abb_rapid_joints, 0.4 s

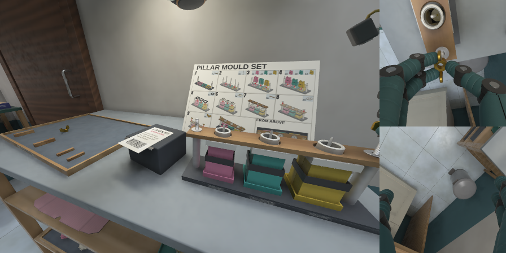R joints 98 99 -54 118 120 -107 -16, 331 -335 317, 0 0 -100, 42 91 0, 126, tips 0 -75 146, 12 74 147, -12 74 147. L joints 102 23 -69 72 -89 95 76, 487 -54 158, -1 -1 -100, 100 10 -1, 6, tips 0 12 145, 12 -12 147, -12 -11 146. Torso joints 472. Base. Head 40 22. Camera 179 60 221, 71 60 -37, 64 -76 0
T_ROB_R: MoveAbsJ [97.6,99.0,-53.7,118.1,119.5,-106.9,-16.2], vmax, fine, tool0;
T_ROB_R: g_MoveTo 126.1;
T_ROB_R: Set_thumb [0.0,-74.9,145.6];
T_ROB_R: Set_index [11.5,73.6,146.7];
T_ROB_R: Set_middle [-11.5,73.6,146.7];
T_ROB_L: MoveAbsJ [102.4,23.0,-68.6,72.3,-88.6,95.0,76.1], vmax, fine, tool0;
T_ROB_L: g_MoveTo 6.4;
T_ROB_L: Set_thumb [0.0,11.8,145.1];
T_ROB_L: Set_index [11.5,-12.4,146.9];
T_ROB_L: Set_middle [-11.5,-11.0,146.1];
Set_torso [472.1];
Set_base [0.0,0.0,0.0];
Set_head [40.1,21.9];

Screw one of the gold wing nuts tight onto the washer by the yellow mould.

T_ROB_L: MoveAbsJ [101.7,22.9,-69.0,72.4,-89.1,94.4,75.9], vmax, fine, tool0;
T_ROB_L: g_MoveTo 0.0;
T_ROB_L: Set_thumb [0.0,3.9,141.2];
T_ROB_L: Set_index [11.5,-3.8,143.3];
T_ROB_L: Set_middle [-11.5,-6.3,144.4];
